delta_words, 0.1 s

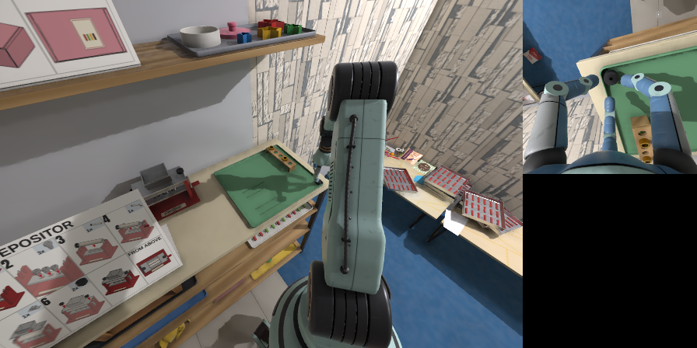R 266 635 592, 6 100 -3, -99 6 15, 37, tips 0 -27 146, 23 14 147, -23 13 147. Base. Camera 1543, 0 73 69, 100 0 0

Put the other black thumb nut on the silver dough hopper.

R down 4 near 1 tipaway 0 open 1t500500500i500500500m500500500
